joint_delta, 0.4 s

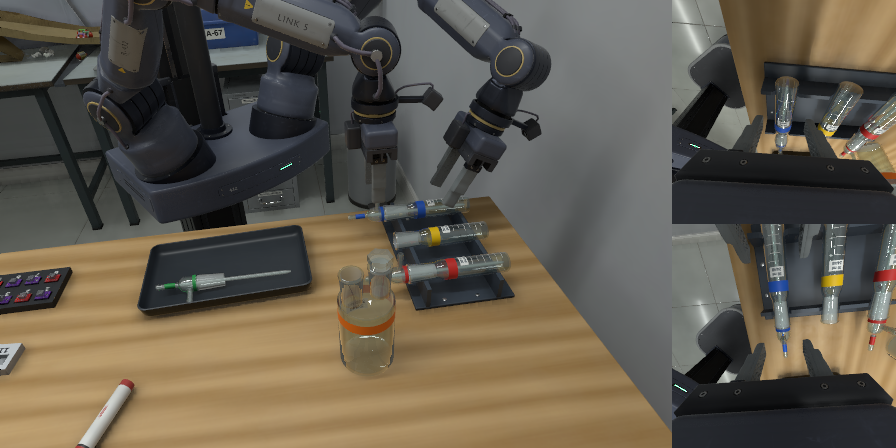R joints -20 50 16 79 -32 68 -8, 499 20 101, 0 0 -100, 83 -56 0, 51. L joints -5 55 -5 60 6 80 58, 566 121 79, -25 -36 -90, 83 -56 0, 57. Torso joints 457. Camera 968 -453 498, -63 52 -58, 66 75 -5

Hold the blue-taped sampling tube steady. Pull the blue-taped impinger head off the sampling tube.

R508536484523484441512500 L506521500528502451492500
